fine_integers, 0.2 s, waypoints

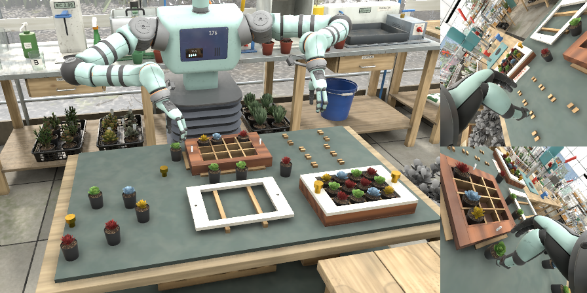R 475 -163 106, 0 0 -100, 86 50 0, 58, tips 13 4 105, 18 74 106, 3 75 106. L 501 300 173, 0 0 -100, -100 0 0, 50, tips 13 -8 105, 18 -71 106, 3 -70 105. Base. Camera 1617 -262 699, -85 18 -49, 21 98 0
47541,-16306,10576,15664,27198,-10,5839,1274,370,10478,1820,7404,10561,291,7535,10562,50065,29953,17296,22144,-22243,-60,4989,1262,-794,10467,1817,-7071,10590,306,-7015,10543,0,0,0

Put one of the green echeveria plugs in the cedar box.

47542,-16373,9033,15664,27200,-7,5005,1274,770,10478,1820,7004,10561,391,7035,10562,50053,29934,17308,22145,-22244,-62,4974,1259,-827,10468,1818,-7051,10590,309,-7034,10546,3,4,4
